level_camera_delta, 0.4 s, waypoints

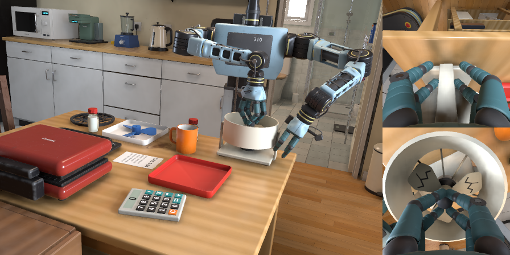R 243 361 1256, 0 100 0, -71 0 70, 0, tips 19 -6 130, 19 6 130, -19 6 130, -19 -12 131. L 360 447 1209, -40 90 17, -39 0 -92, 45, tips 19 31 131, 19 -30 131, -19 -21 131, -19 21 131. Base. Camera 498, 2 30 95, 100 -6 0

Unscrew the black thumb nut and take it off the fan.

R500502499500500500500t499507497i500488494m500488493r500514493 L501502500500500500501t500500500i500499500m500521492r500479492 B500500500
